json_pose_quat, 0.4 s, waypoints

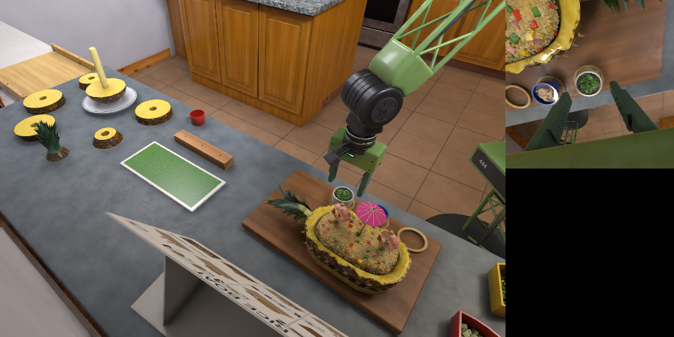R 749 142 84, 0 1 -100, 72 -70 0, 67. Base. Camera 1017 661 650, -5 -72 -69, -100 8 -1
{"arm": {"position": [0.749, 0.142, 0.084], "rotation": [0.003, -0.922, -0.388, -0.003], "gripper": 0.067}, "base": [0.000, 0.000, 0.000]}

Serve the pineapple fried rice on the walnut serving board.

{"arm": {"position": [0.846, 0.037, 0.084], "rotation": [-0.001, -0.922, -0.388, -0.001]}}
